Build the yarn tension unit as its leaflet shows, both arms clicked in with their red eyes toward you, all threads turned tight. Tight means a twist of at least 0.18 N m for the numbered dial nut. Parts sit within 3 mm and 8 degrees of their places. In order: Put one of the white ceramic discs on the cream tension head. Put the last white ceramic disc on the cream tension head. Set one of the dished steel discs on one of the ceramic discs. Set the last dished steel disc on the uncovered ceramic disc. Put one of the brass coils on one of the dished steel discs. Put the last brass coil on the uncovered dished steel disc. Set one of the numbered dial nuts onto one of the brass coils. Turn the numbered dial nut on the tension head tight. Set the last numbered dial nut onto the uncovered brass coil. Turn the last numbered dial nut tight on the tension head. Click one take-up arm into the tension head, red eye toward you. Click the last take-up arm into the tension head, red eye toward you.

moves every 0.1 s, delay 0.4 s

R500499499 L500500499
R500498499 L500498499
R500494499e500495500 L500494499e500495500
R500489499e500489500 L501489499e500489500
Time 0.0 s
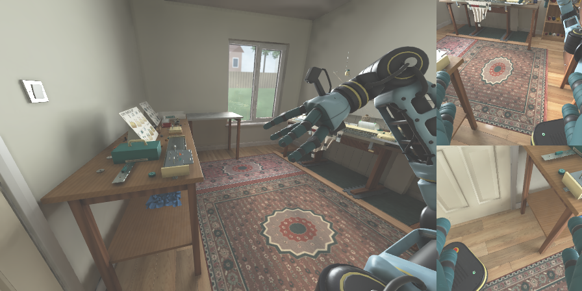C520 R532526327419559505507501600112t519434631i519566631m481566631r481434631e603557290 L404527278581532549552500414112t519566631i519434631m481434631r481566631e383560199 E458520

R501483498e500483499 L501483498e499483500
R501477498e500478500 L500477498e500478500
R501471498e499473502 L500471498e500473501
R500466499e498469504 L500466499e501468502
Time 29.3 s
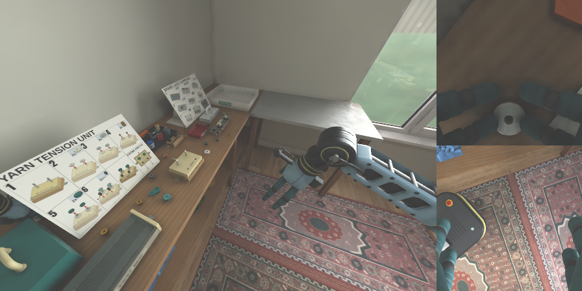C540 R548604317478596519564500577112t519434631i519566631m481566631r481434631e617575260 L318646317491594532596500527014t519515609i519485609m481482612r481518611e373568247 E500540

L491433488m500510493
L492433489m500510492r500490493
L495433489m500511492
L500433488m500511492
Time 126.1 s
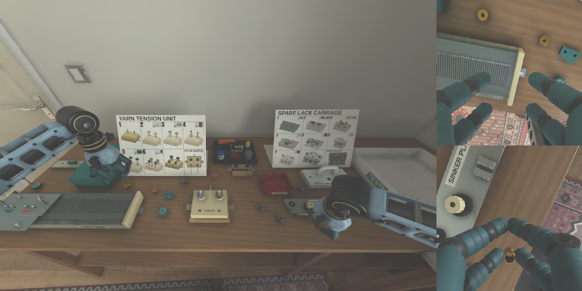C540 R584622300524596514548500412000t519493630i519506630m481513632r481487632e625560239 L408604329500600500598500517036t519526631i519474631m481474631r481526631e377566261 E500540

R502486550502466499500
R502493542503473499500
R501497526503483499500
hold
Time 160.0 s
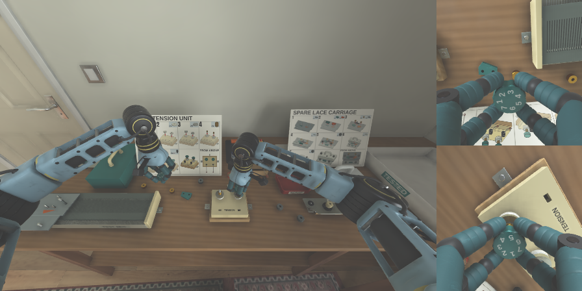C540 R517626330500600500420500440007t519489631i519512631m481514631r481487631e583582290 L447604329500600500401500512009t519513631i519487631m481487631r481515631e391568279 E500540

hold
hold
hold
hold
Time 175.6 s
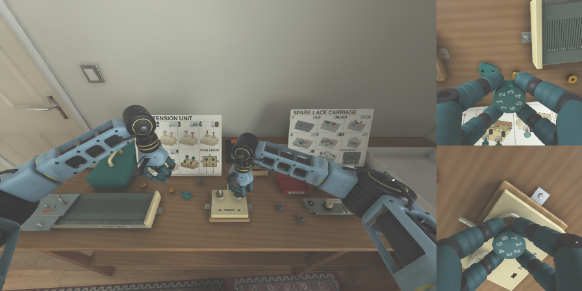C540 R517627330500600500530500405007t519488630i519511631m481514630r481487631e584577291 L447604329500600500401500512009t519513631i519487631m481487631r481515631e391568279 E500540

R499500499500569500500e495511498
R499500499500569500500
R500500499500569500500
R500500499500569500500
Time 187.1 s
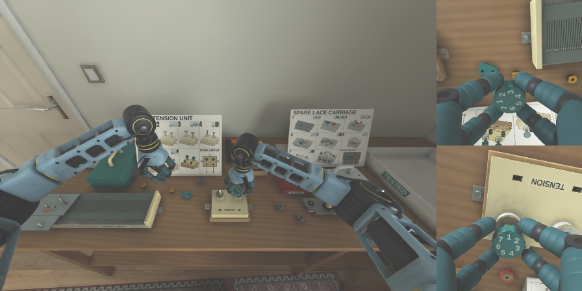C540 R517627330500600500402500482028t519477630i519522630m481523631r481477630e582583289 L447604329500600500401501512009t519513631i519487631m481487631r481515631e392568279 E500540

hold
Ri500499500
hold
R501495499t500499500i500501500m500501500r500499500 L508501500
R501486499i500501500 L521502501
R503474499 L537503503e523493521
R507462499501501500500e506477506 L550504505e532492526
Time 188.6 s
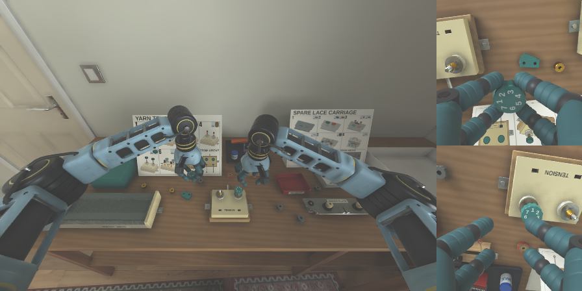C540 R531607330499599514401501488030t519477631i519523631m481523631r481477631e596573285 L478607333500600499401500513009t519512631i519487631m481487631r481515631e414567294 E500540

R552497498513505501500 L525519501
R542497499511505501500 L512512500
R529498499508503500500
R515499499 Lt500498499m500505498r500495498
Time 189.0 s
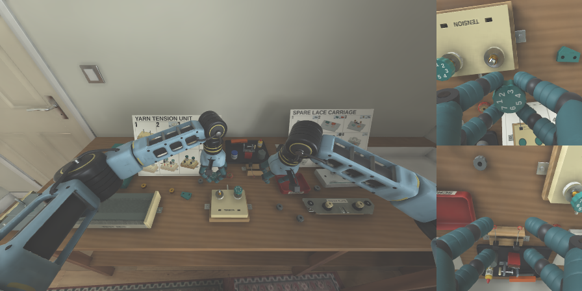C540 R551605330499595532400501495030t519477631i519523631m481523631r481477631e612571268 L496614335499600499401499513009t519512631i519487631m481487630r481515631e430569298 E500540

Li500503499
hold
hold
hold
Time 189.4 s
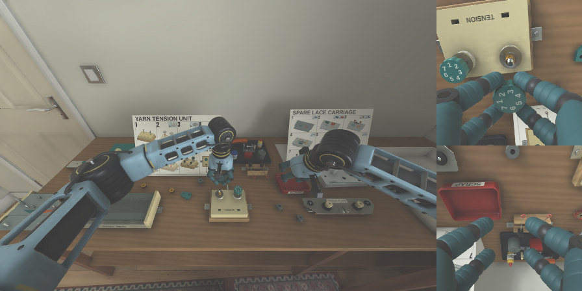C540 R563604331500591542400500500030t519477631i519523631m481523631r481477631e619567257 L499616335500600500401500513009t519512631i519487631m481487630r481515631e433570298 E500540

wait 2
R498501499 L498500499
hold
R498501499
hold
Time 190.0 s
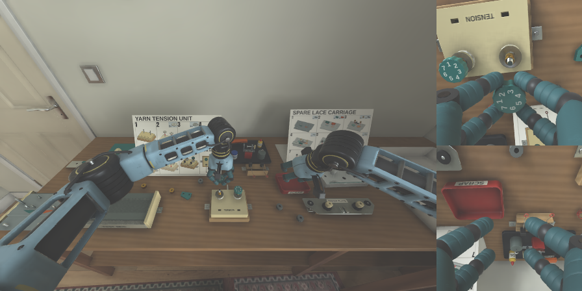C540 R564604330500591542400500500030t519477631i519523631m481523631r481477631e620567256 L499616335500600500401500513009t519512631i519487631m481487630r481515630e433570298 E500540

hold
L498504494500494500500
L498508489500487500500
L497512486500481500500
L497513486500480500500
L497514489500484500500i500504499
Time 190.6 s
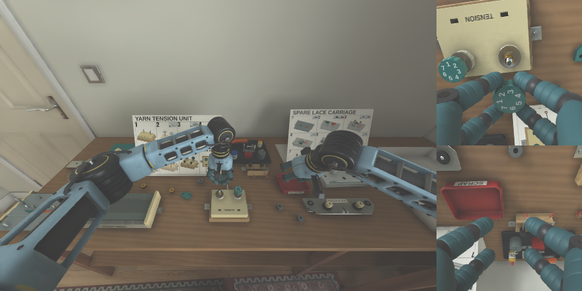C540 R563604330500591542400500500030t519477631i519523631m481523631r481477631e619567256 L499616335500600500401500513009t519512631i519487631m481487630r481515630e432570298 E500540

L498515492500489500500t499497499i500505498r500494498
L499513495i500504498r500495498
L499510497t500498499i500503499m500504499r500496499
L499508499t500498499
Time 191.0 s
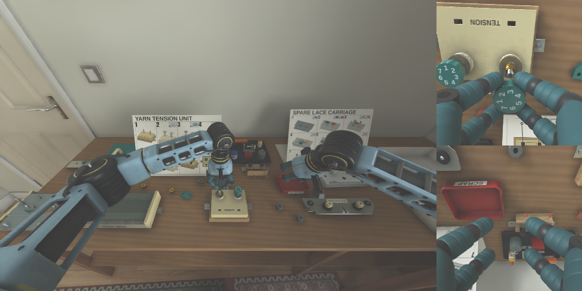C540 R563604330500591542400500500030t519477631i519523631m481523631r481477631e619567256 L499621331500600500401500490009t519512631i519487631m481487630r481515630e430573297 E500540

L499507499
L499506499
L499506499
hold
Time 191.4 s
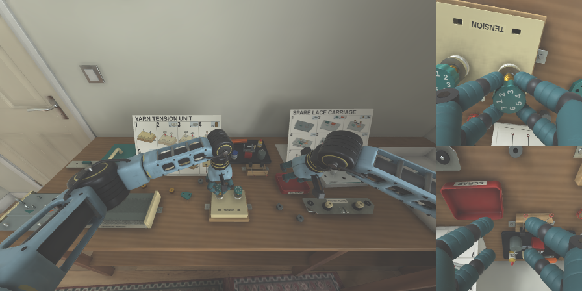C540 R563605330500591542400500500030t519477631i519523631m481523631r481477631e619567256 L498624330500600500401500485009t519512631i519487631m481487631r481515630e429575297 E500540

hold
Li501505498m500506498r501495498
Lt500498499
Lt499497499i501506498m501507497
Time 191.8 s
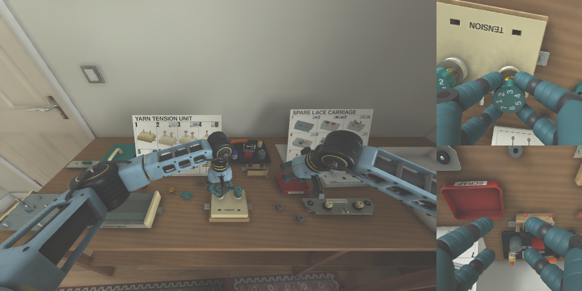C540 R563605330500591542400500500030t519477631i519523631m481523631r481477631e619567256 L498626330500600500401500485009t519512631i519486631m481486631r481515630e429576297 E500540

L499502499500503500500i501506498m501508497r501494498
L499502500500523500500r501493498
L499502500500545500500t500496499i501506498
L499502500500562500500i501506498
L498502500500568500500i501506498
L499502500500570500500i501507498
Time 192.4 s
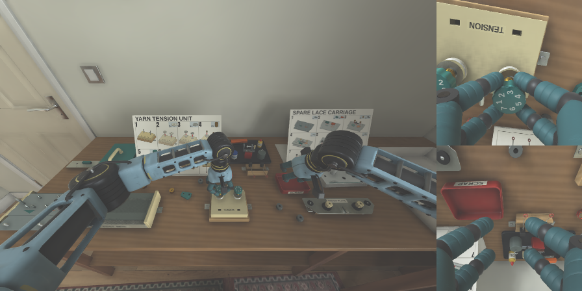C540 R563605331500591542400500500030t519477631i519523631m481523631r481477631e619567257 L499626330500600500401500487008t519512630i519487630m481487630r481514630e429576297 E500540

L499502499500570500500
L499502499500570500500
L499502500500570500500
L499502500500570500500
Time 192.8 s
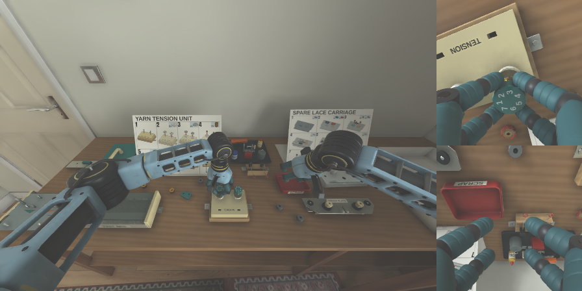C540 R563605331500591542400500500030t519477631i519523631m481523631r481477631e619567257 L499626330500600500416500554008t519511630i519487630m481488630r481514630e429573297 E500540

L499502499500570500500
L499502499500570500500
L499502499501571500500
L499502499500571500500
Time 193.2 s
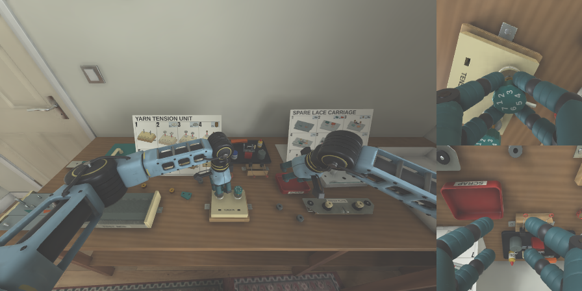C540 R563605331500591542400500500030t519477631i519523631m481523631r481477631e619567257 L499626330500600500483500599007t519511630i519487631m481488630r481513630e429571298 E500540

L499502499500570499500
L499502499500570499500
L499502499500570499500
L499502499500570500500
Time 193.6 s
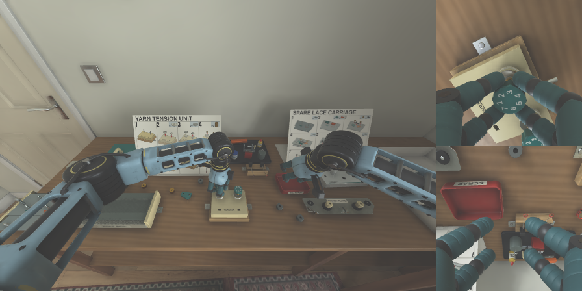C540 R563605331500591542400500500030t519477631i519523631m481523631r481477631e619567257 L499626330499600500570500572007t519511630i519488631m481488630r481513630e429569298 E500540

L499502499500570500500i501507497m501506498r501494497
L499502499500570500500
L499502499500571500500
L499501499500571500500i501507498m501506498r501494498
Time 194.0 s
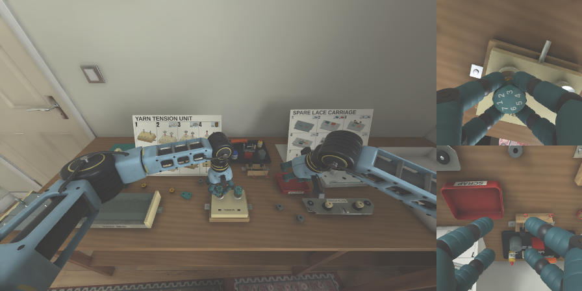C540 R563604331500591542400500500030t519477631i519523631m481523631r481477631e619567256 L499626330500600500600500497007t519511630i519488631m481488630r481513630e429568298 E500540

L499501499500570499500i501506498m501506498r501493498
L499501499500570499500i501507498m501506498r501493498
L499502499500570500500i501507497m501506498r501493497
L499502499500570500500i501507497m501506498r501494497
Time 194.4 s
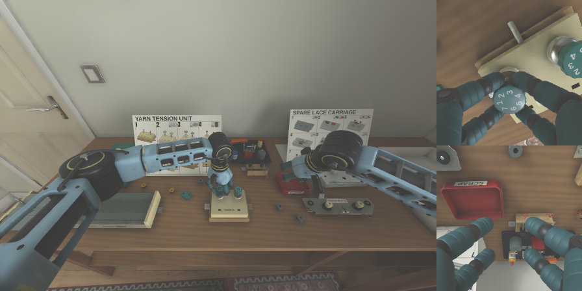C540 R563604330500591542400500500030t519477631i519523631m481523631r481477631e619567256 L499626330500600500572500431007t519511630i519488630m481488630r481514630e429566298 E500540

L499502499500570500500t499497499i501507497m501506498r501494497
L499501499500569500500i502507497m501506498r501494498
L499501499500566500500i502507497m501506498r501494498
L498501499500546500500i502507498m501506498r501494498
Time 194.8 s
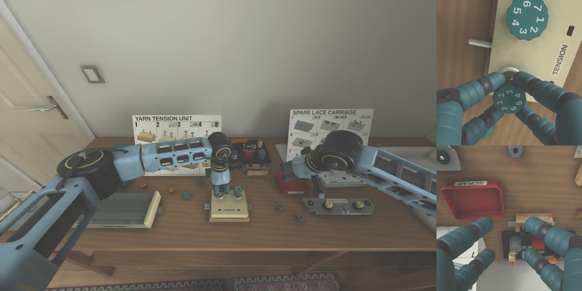C540 R563604330500591542400500500030t519477631i519523631m481523631r481477631e619567256 L499626330500600500497500400007t519511630i519488631m481488630r481513630e429565298 E500540

L498501499500524500500i502507498m502506498r502493498
Li502507498m502506498r502493498
Li502507497m502506498r502494498
Li502507497m502506498r502494498
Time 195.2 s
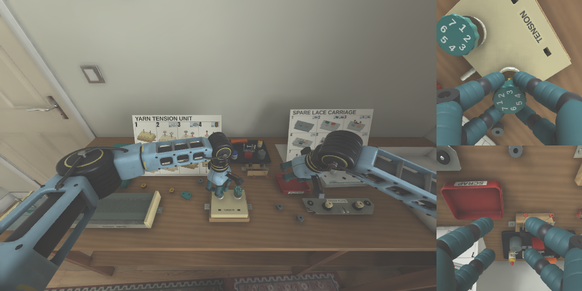C540 R563605330500591542400500500030t519477631i519523631m481523631r481477631e619567256 L499626330500600500422500437007t519511630i519488630m481488630r481514630e429565299 E500540

Lt499498499i501506497m501505498r501495498
Lt500499500i500502500m500502500r500498500
L499502499500495501500t500501500i500499500m500499500r500501500
L499502499500476501500t500503500i500497500m500497500r500503500
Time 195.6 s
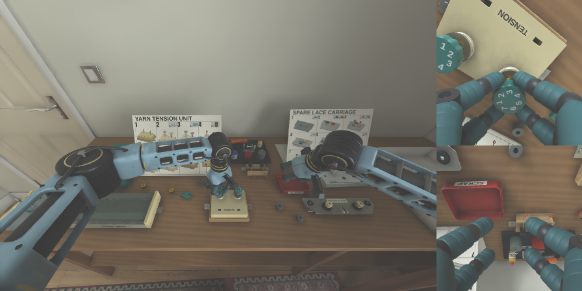C540 R563604330500591542400500500030t519477631i519523631m481523631r481477631e619567256 L498626330500600500418500443008t519511630i519487630m481488630r481513630e429564299 E500540

L499502499500456501500t500505500i500495500m500495500r500505500
L499501499500440500500t499509500i500493500m500493500r500508500
L499501500500434500500i500493500m500492500
L499500499501432500500i500496500m500497500r500502500
L499500499501431500500t500501500i500499500
L499500499501431500500
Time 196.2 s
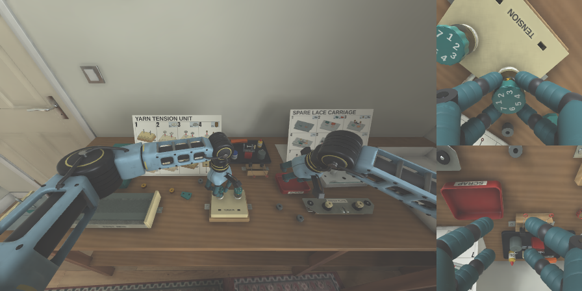C540 R563605330500591542400500500030t519477631i519523631m481523631r481477631e619567256 L498626330499600499448499414018t519517631i519482631m481483631r481518630e429565299 E500540

L499501499500431499500r500500501
L499501499500431499500r500500501
L499501499500431500500
L499500499500431500500
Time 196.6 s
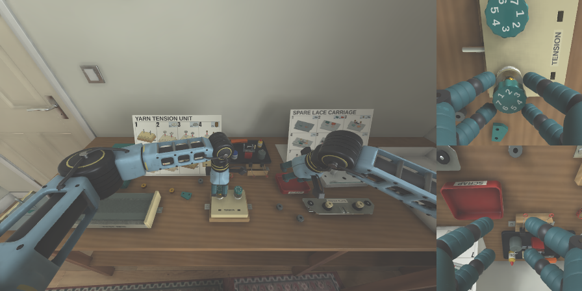C540 R563604330500591542400500500030t519477631i519523631m481523631r481477631e619567256 L498626330499600500517500402026t519521631i519479631m481479631r481521630e429566298 E500540

L499500499500431500500
L499501499500431500500
L499501499500432500500
L499501499500432500500
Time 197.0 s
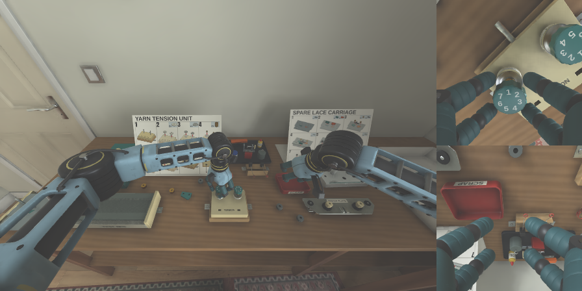C540 R563604330500591542400500500030t519477631i519523631m481523631r481477631e619567256 L498626330500600499584500446025t519521631i519479631m481479631r481521631e429567298 E500540

L499500499500431500500
L499500499500431500500
L499501499500431500500
L499501499500431500500
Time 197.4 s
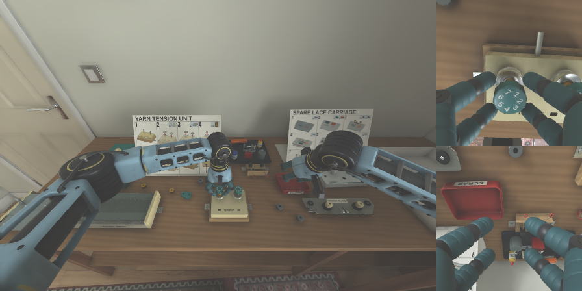C540 R563604330500591542400500500030t519477631i519523631m481523631r481477631e619567256 L498626330501600499597500525025t519521631i519479631m481479631r481521631e429568298 E500540

L499501499500431500500
L500500499500431500500
L500501499500432500500
L499501499500432500500
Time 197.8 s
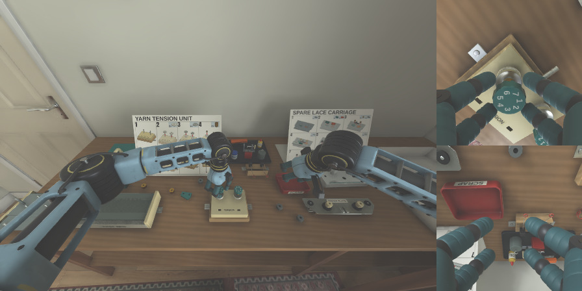C540 R563604330500591542400500500030t519477631i519523631m481523631r481477631e619567256 L498626330501600500538500593025t519521631i519479631m481479631r481521631e428570298 E500540

L499501499499431500500
L499500499499431500500
L499500499500431500500
L499501499500431500500
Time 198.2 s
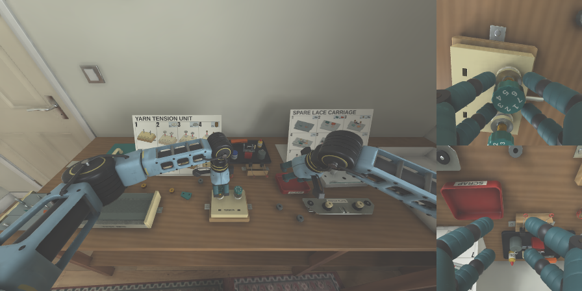C540 R563604330500591542400500500030t519477631i519523631m481523631r481477631e619567256 L498626330500600501458499591025t519521631i519479631m481479631r481521631e429571297 E500540

L499501498500435500500
L499501499500454500500
hold
hold
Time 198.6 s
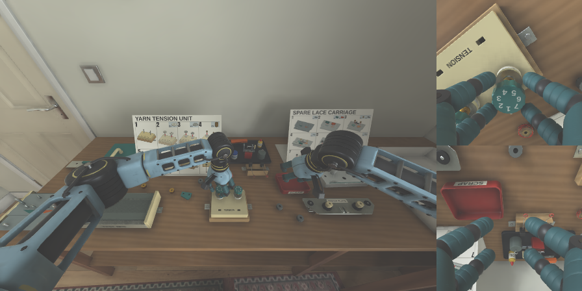C540 R563604330500591542400500500030t519477631i519523631m481523631r481477631e619567256 L498626330500600500405500531025t519521631i519479631m481479631r481521631e429573297 E500540

hold
hold
L499501498500501499500t500496501i500504501m500504501r500495500
L499501498500502499500
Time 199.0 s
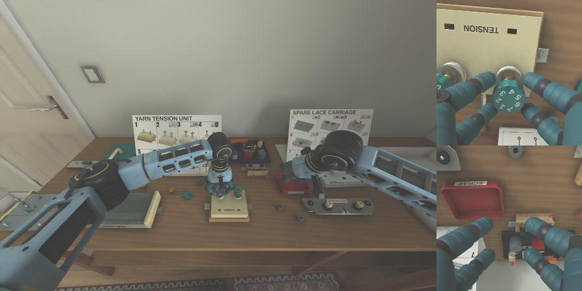C540 R563604330500591542400500500030t519477631i519523631m481523631r481477631e619567256 L498626330499600500400499491025t519521631i519479631m481479631r481521631e430575297 E500540

L499501498500503499500t500496500i500505500m500504500r500495500
L499501499500503500500t500494500i500506500m500505500r500495500
L499500499500503500500i500506500m500506500r500495500
L499500499500506500500t500495500i500506500m500501500r500494500
L499500499500522500500t500498499i500504499m500504499r500496499
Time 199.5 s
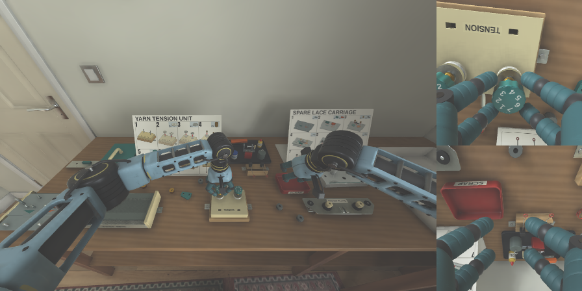C540 R563604330500591542400500500030t519477631i519523631m481523631r481477631e619567256 L498626330500600500400500492019t519517631i519482632m481482631r481517631e429575297 E500540

L499501499500541500500t500495497i500508496m500509496r500492496
L500501499500557500500i500509496r500491496
L500500499500564500500i500508496
L499500499500568500500r500492497
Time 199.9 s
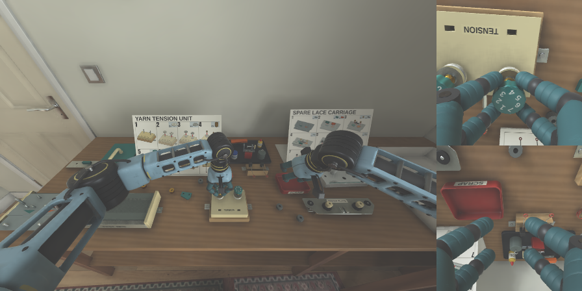C540 R563605330500591542400500500030t519477631i519523631m481523631r481477631e619567256 L498626330500600500400500498010t519513632i519486632m481484632r481514632e429574297 E500540

L499500499500569500500
L499500499500569500500
L499500499500569499500
L499500498500569499500
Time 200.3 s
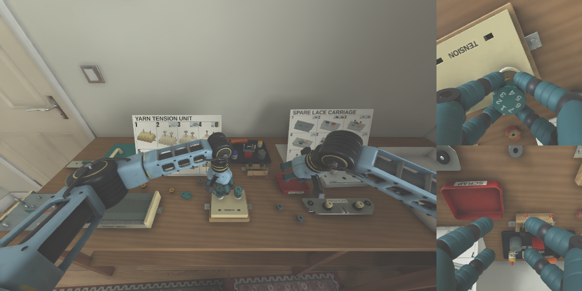C540 R563604330500591542400500500030t519477631i519523631m481523631r481477631e619567256 L499626330500600500426500567008t519512630i519488631m481486631r481513631e429572297 E500540

L499500498500570500500
L499500498501570500500
L499499499501569500500
L499499499500569500500
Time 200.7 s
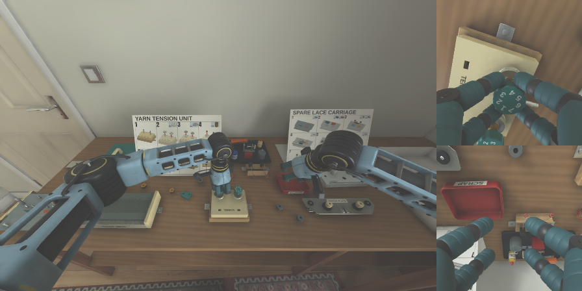C540 R563604330500591542400500500030t519477631i519523631m481523631r481477631e619567256 L499627330500600499489501599008t519512630i519488631m481486631r481513631e429571297 E500540

L499500498500569500500
L499500498500569500500
L499499498500569500500
L499499498500570500500
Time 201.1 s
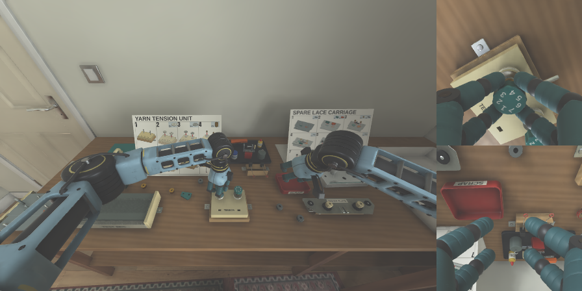C540 R563604330500591542400500500030t519477631i519523631m481523631r481477631e620567256 L499626330500600500573500568008t519512630i519488631m481486631r481513631e429569298 E500540

L499500498500570500500
L499500498500570499500
L499499498500569499500
L499499498500569500500
